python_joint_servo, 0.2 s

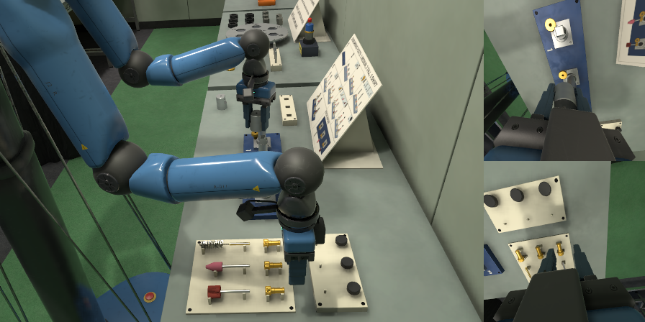R joints 30 10 93 0 -104 -15, 443 -426 118, 0 0 -100, -26 -97 0, 36. L joints -21 17 90 0 -108 72, 508 55 153, 0 1 -100, 79 -62 -1, 38. Torso joints 837. Base. Camera 257 -886 707, 17 80 -57, 97 -24 -5
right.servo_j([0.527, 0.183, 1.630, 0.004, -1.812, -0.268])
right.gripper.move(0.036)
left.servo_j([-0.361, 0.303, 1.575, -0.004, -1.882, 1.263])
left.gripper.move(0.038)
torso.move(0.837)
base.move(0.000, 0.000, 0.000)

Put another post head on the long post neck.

right.servo_j([0.527, 0.182, 1.632, 0.004, -1.813, -0.267])
left.servo_j([-0.396, 0.333, 1.543, 0.005, -1.871, 1.484])
left.gripper.move(0.028)
